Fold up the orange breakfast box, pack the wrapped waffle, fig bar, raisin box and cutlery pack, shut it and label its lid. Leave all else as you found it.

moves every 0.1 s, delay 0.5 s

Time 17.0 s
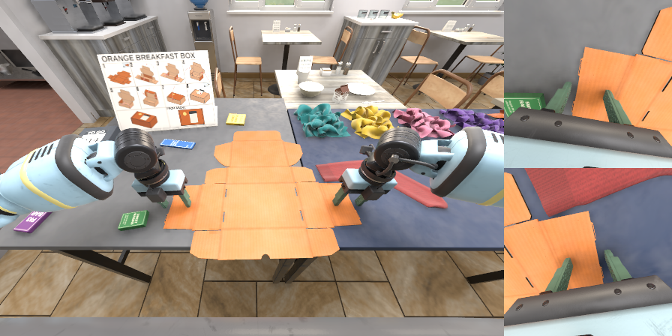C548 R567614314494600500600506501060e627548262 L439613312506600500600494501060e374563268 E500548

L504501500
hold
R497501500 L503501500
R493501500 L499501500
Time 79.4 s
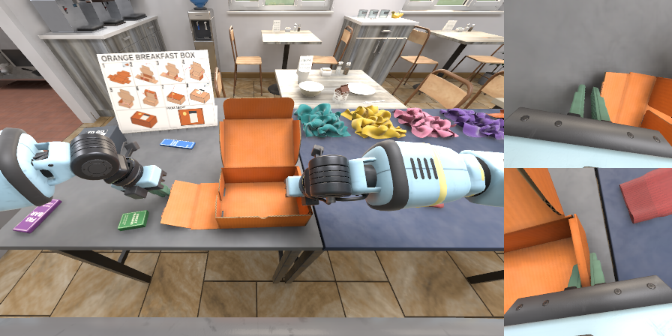C548 R531612322499589545600500502010e606550281 L430610320522595524597478498013e363540257 E500548

L544495504506504491500
L541494503504503493500e515500522
L537492502502503495500
L534492502501502496500
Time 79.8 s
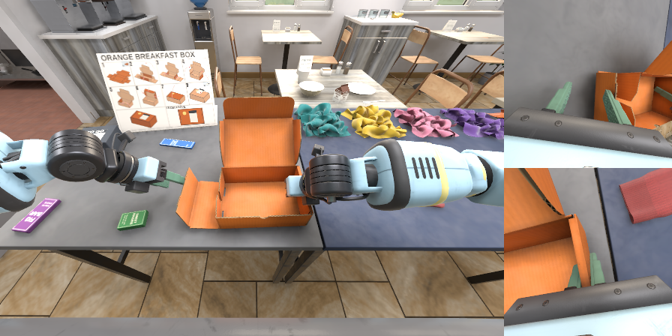C548 R531611322499589545600500502010e607549281 L443597321543582538590459486061e360539253 E500548

L531499501500501498500
L527505500500500500492
L519505500500499502500
L511503499500499503493
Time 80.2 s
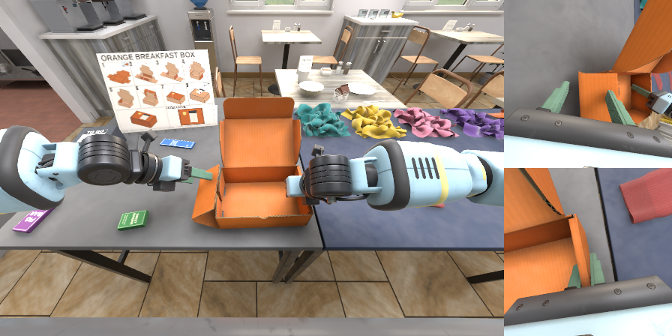C548 R531612322499589545600500502010e607550281 L461595323554573541584451477068e365541261 E500548

L508502499500499503500
L506503498500497505494e511493510
L504507497499493514500e521489518
L502511497499489522493e536486527
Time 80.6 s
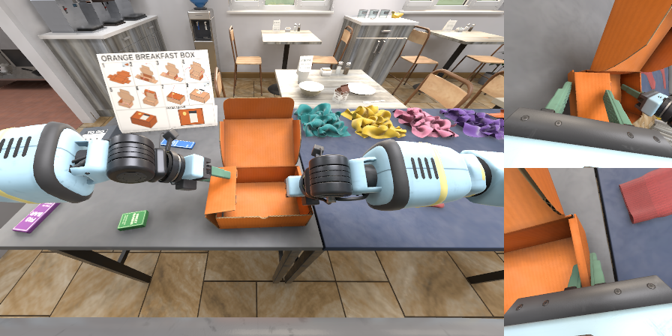C548 R531612322499589545600500502010e606550281 L473594323556572541583449476060e373541270 E500548

R499502500502500500500 L500516497499487525500e545487530
L499521496499488524490e545490527
L494520497499490520490
L492519497498492516490
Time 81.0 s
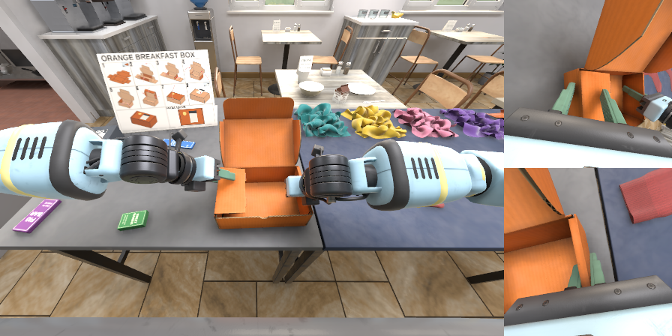C548 R531612322499589545600500502010e607550281 L477595323549576543587456480048e377541275 E500548

L491518499498495510490
L492517499498498504490
L493513499
hold
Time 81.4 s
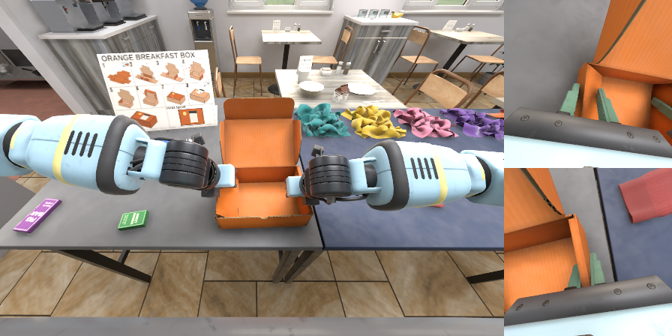C548 R531612322499589545600500502010e606550281 L476601322512587548599488497031e393536286 E500548

L498505501
hold
hold
L498503501500500501493
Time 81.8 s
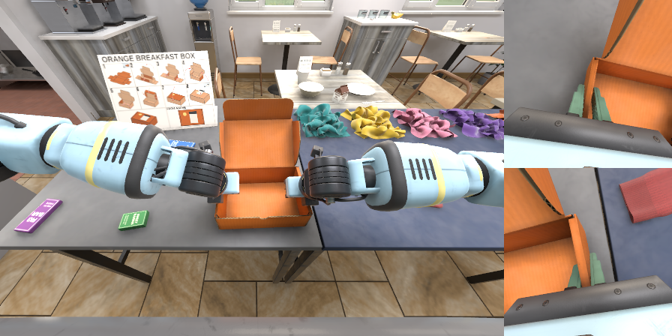C548 R530612322499589545600500502010e606550282 L473607321499588548600499504015e401536289 E500548

hold
hold
hold
hold
